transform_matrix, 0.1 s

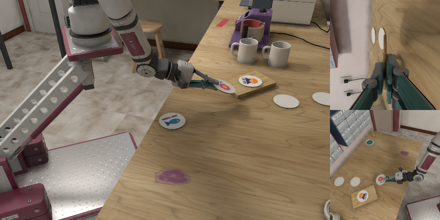R 588 -389 91, 90 -27 -34, -33 9 -94, 3. Camera 117 -1203 630, 27 77 -58, 94 -34 -2
matrix: -0.288 -0.332 0.898 0.588 -0.958 0.090 -0.274 -0.389 0.010 -0.939 -0.343 0.091; gripper: 0.003

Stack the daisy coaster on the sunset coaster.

matrix: -0.220 -0.353 0.909 0.634 -0.975 0.073 -0.208 -0.361 0.008 -0.933 -0.360 0.095; gripper: 0.000
